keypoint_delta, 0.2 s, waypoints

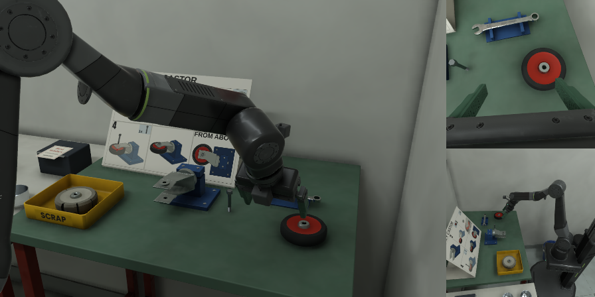R 107 428 737, 24 84 49, 90 0 -44, 110. Base. Camera 518, 0 38 92, 100 0 0

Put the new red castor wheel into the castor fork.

R541518490514498505505497488 B500500500
